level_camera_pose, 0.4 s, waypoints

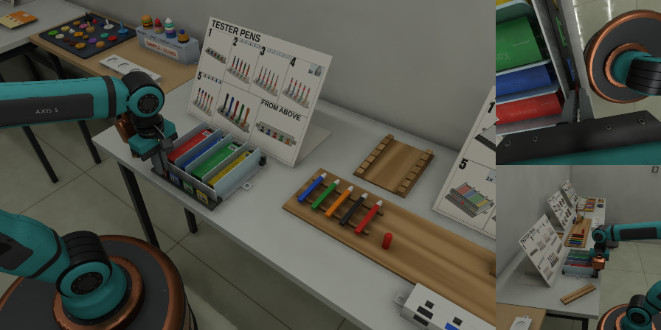R -261 692 743, 0 100 0, -65 0 -76, 6. Base. Camera 734, -4 68 73, 100 5 0
R435673436500600500435500424006 B500500500

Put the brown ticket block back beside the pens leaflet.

R433663438499600501435500424008
